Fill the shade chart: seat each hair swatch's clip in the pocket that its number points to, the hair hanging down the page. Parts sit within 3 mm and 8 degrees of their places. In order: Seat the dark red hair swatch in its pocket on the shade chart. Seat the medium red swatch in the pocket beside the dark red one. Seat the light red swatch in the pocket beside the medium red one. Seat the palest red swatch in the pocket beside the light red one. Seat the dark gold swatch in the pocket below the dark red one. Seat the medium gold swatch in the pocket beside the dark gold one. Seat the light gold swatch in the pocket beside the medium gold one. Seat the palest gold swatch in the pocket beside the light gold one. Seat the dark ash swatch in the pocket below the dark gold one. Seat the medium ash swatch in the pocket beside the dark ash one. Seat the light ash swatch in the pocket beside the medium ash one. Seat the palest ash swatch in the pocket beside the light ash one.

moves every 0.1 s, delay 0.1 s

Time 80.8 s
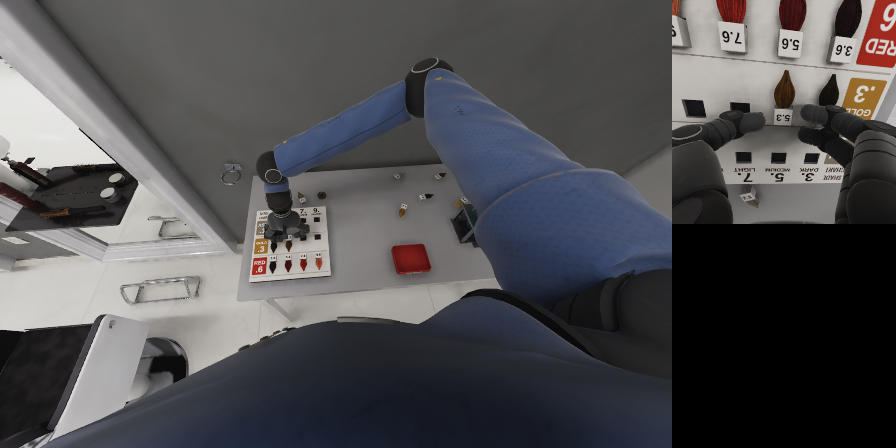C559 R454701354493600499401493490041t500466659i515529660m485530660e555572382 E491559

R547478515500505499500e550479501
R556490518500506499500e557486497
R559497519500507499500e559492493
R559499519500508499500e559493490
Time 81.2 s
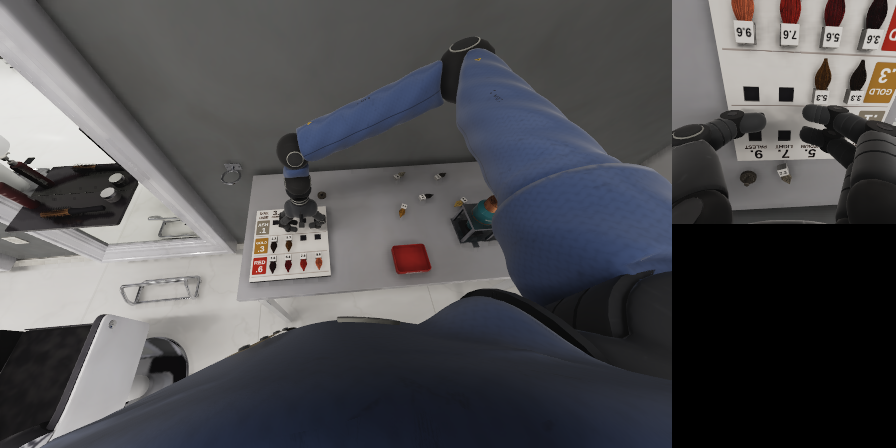C559 R473692361494600500400494496041t500467658i515531660m485531660e574564382 E491559

R560499519500508498500
R559498519500508498500
R559499519500508498500e558494482
R560499519500508499500e556492479
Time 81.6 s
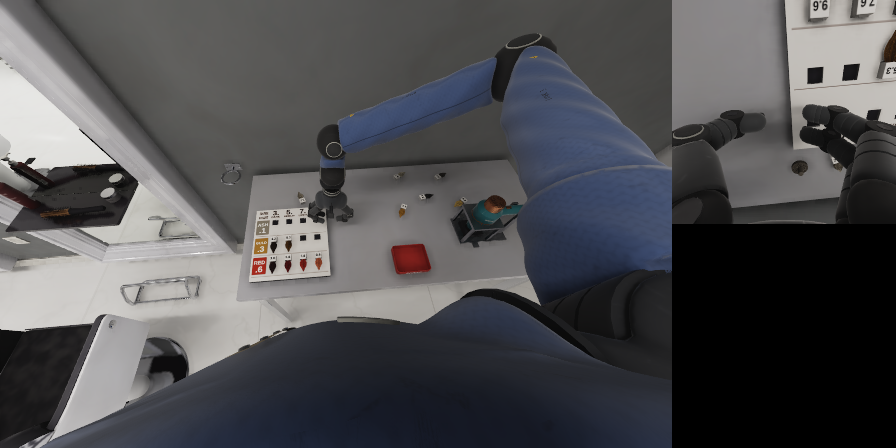C559 R502692370496600501401496510041t500467658i515531660m485531660e606560374 E491559

R560499519500508499500e553492477
R559498519500508498500
R559498519500508498500
R559499519500508498500e547494473
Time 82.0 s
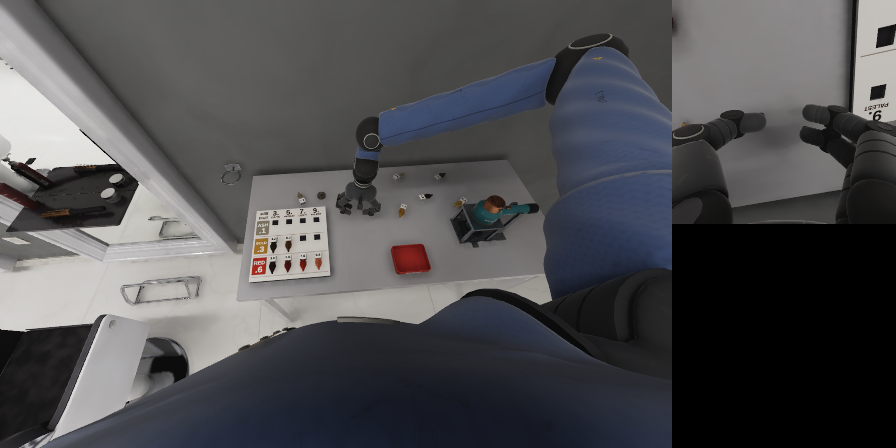C559 R525692378497600501402497521041t500467658i515531660m485531660e623558366 E491559

R560499519500508498500e544494472
R559498519500507498500e540495472
R559499519500507499500e536494472
R557503519500507499500
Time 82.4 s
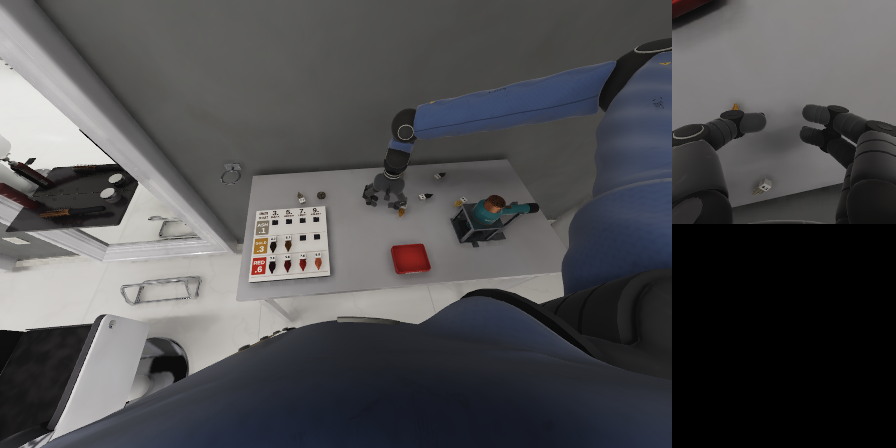C559 R552691386499600501405499532041t500467658i515531660m485531660e642555354 E491559

R548514516500505499500
R535524511500503499500
R519525506
R506520502
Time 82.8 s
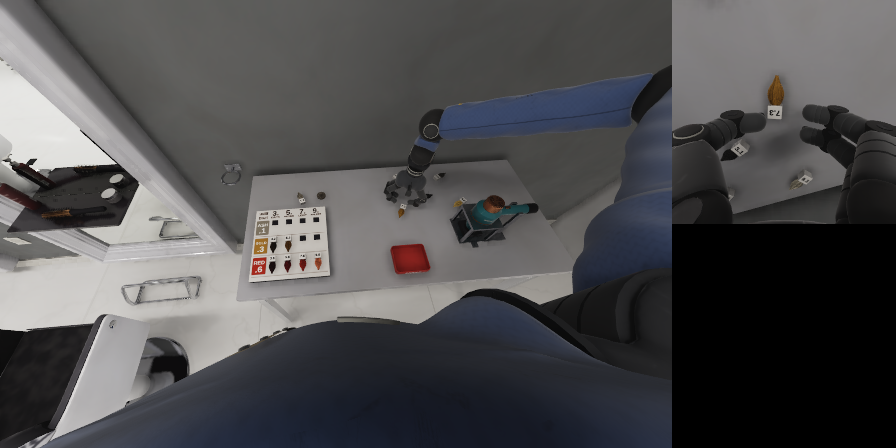C559 R573698393499600500408500539041t500467658i515531660m485531660e652557345 E491559

R500510499
hold
hold
R499498499
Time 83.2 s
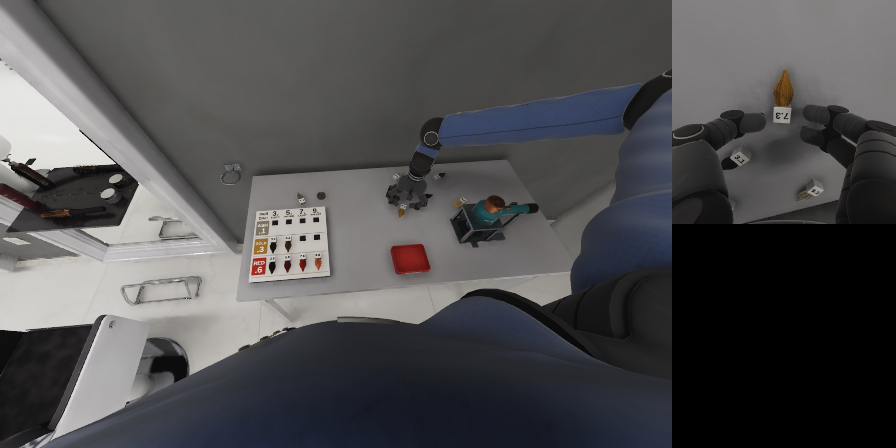C559 R575704393500600500408500539041t500467658i515531660m485531660e652560345 E491559

hold
hold
hold
R498498500
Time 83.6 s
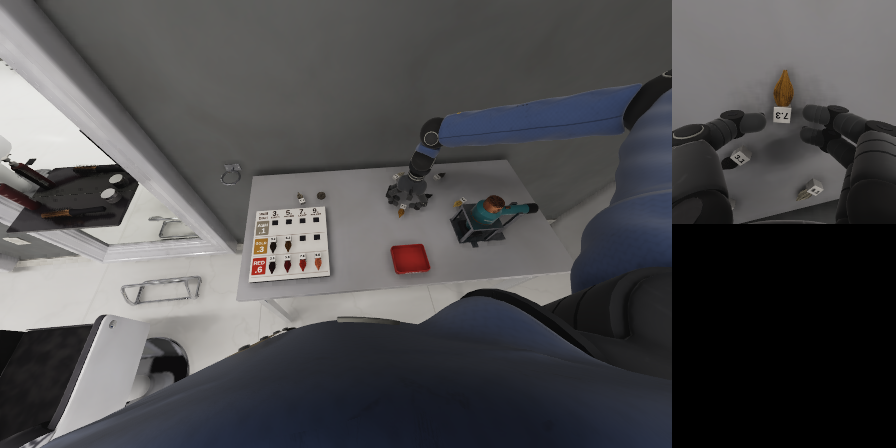C559 R575704394500600500408500539041t500467658i515531660m485531660e652560345 E491559

hold
hold
hold
R500504498500501500500t500507500i500495500m500495500e498501502
R501510498
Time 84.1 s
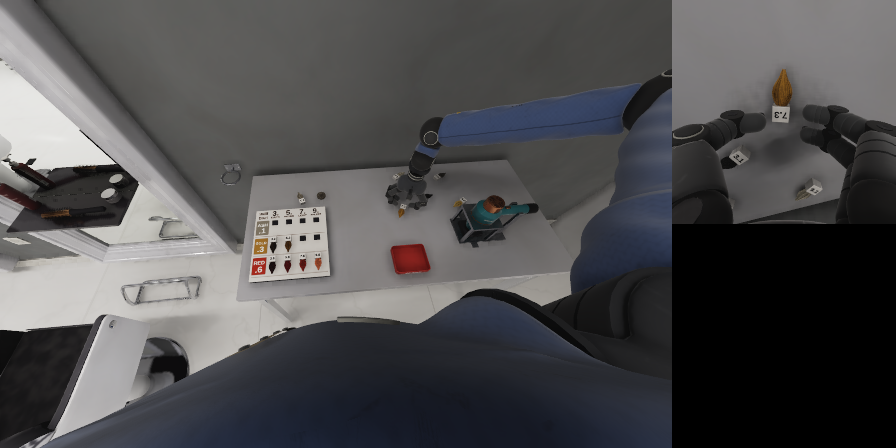C559 R575704394500600500408500539041t500467658i515531660m485531660e651560345 E491559

R500511499i500495500m500495500
R500508498i500495500m500495500
R500503499t500501500i500495500m500495500
R499500499t500502500i500495500m500495500
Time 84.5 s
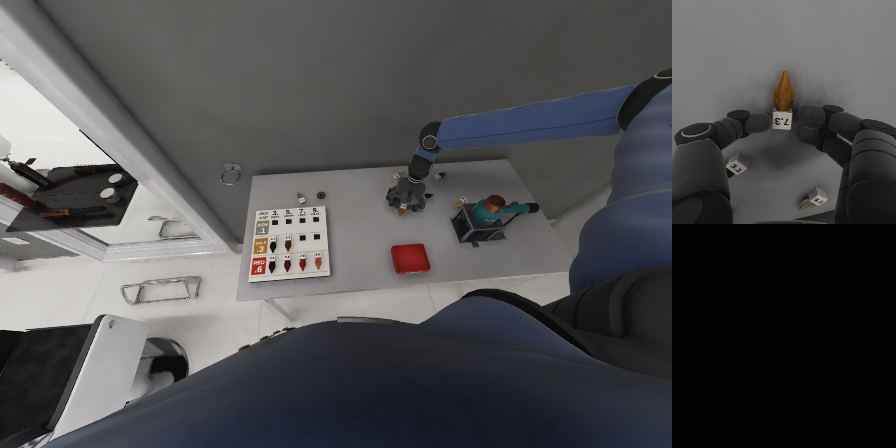C559 R575708394500600500408500540028t500474658i515525660m485525660e650561346 E491559

Rt500503500i500495500m500495500
Rt500503500i500495500m500495500
Rt500504500i500495500m500495500
Rt500500499i500500499m500500499
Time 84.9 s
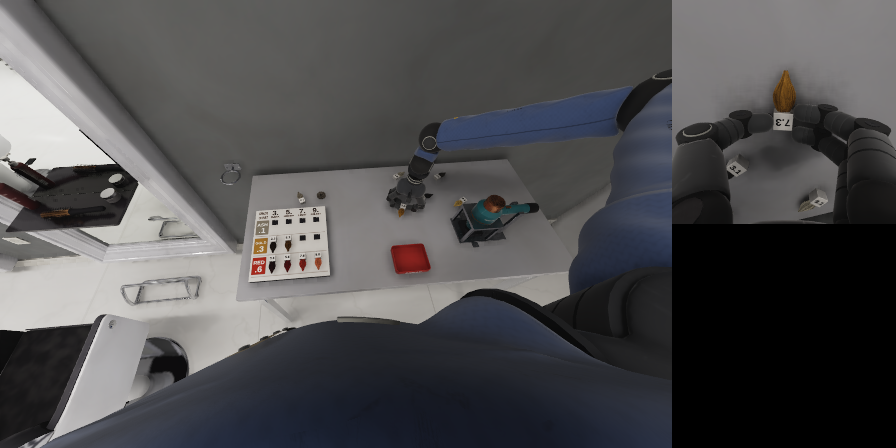C559 R575708394500600500408500540020t500476659i515519660m485519660e650561346 E491559

Rt500502498i500499499m500499499
hold
R500499498t500503499i500497499m500497499
hold
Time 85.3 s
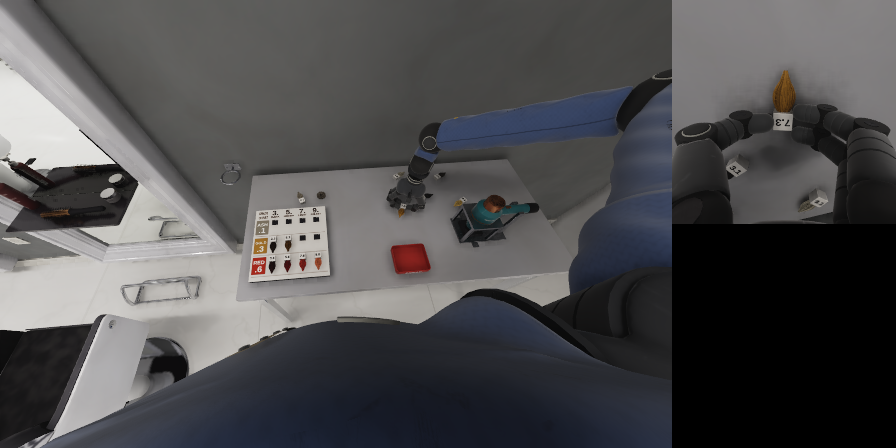C559 R575709394500600500408500540020t500477658i515519660m485519660e650561346 E491559

hold
Rt500503499
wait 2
R499488499
R497476498
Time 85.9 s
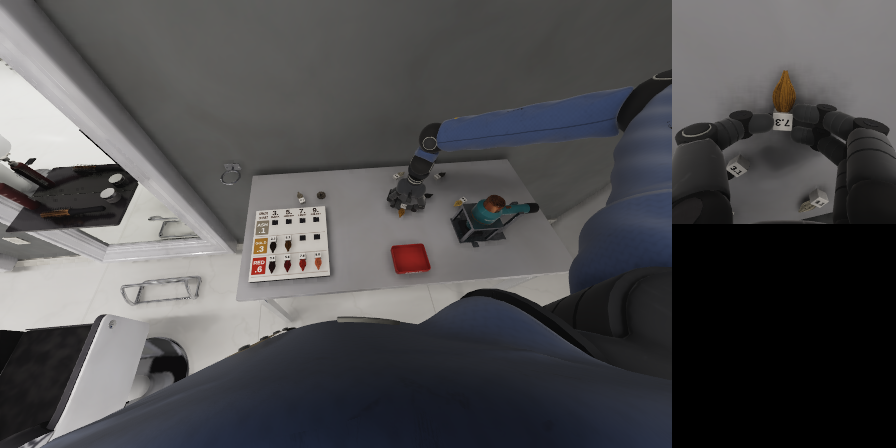C559 R575708393500600500408500540020t500477658i515519660m485519660e651561346 E491559

R487464494500499500500e500484501
R473459489500497500500
R457469484500495500500
R445485480500493500500e474498523
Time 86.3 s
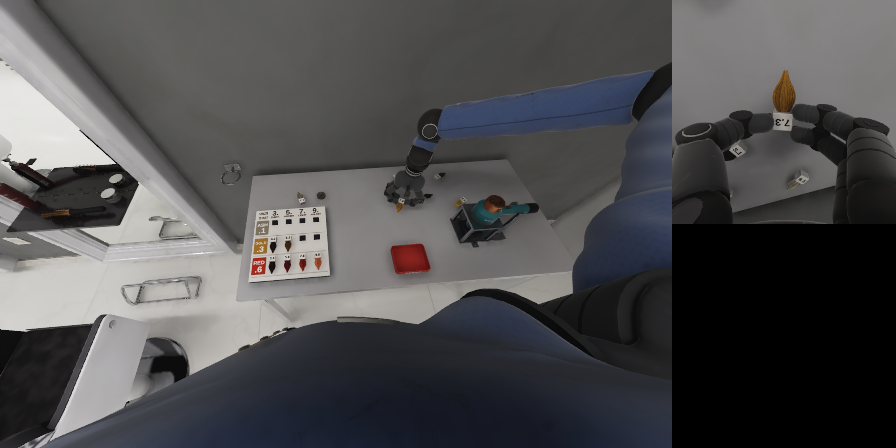C559 R567694391499600501407499537020t500477658i515519660m485519660e651555346 E491559

R439495478500492500500e464503529
R439499478500492501500e462506528
R440500477500491501500e463508526
R440498476500491501500e459507526
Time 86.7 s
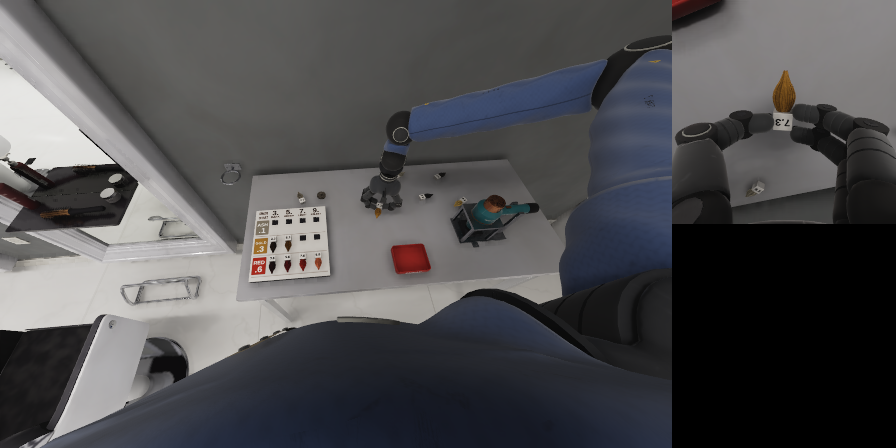C559 R542692382499600501403499526020t500477658i515519660m485519660e637555357 E491559

R440498477500492501500e457508525
R439499477500492501500e454510524
R439499477500492501500e451508523
R440499477499492502500e449507520
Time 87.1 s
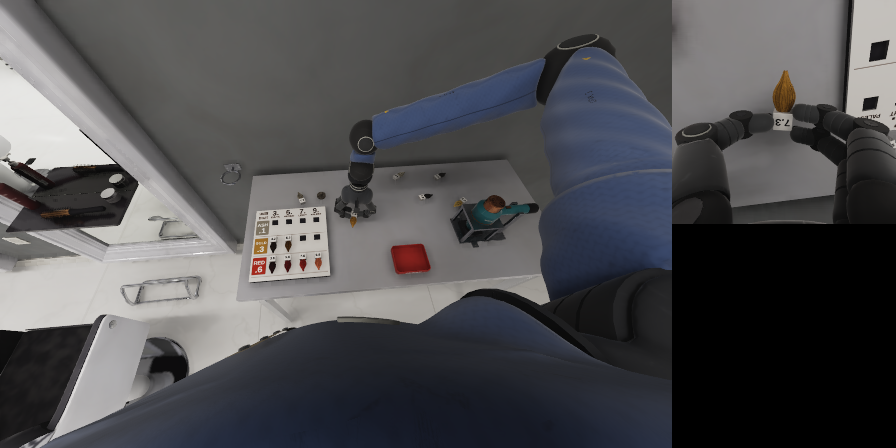C559 R516692372498600501401498513020t500477658i515519660m485519660e617559370 E491559

R440499477499492502500
R439499478500492501500
R440500477500492501500e443511513
R442501478500492501500e445510510
